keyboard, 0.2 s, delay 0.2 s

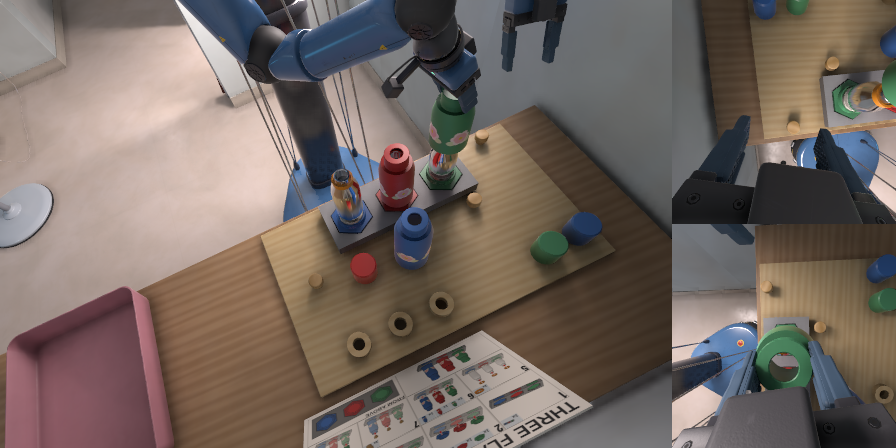R 143 503 489, 34 92 21, 54 0 -84, 52. L 308 560 615, 6 91 -42, -99 0 -13, 70. Base. Camera 829, -14 89 43, 99 15 0

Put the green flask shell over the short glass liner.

R> w1 x5
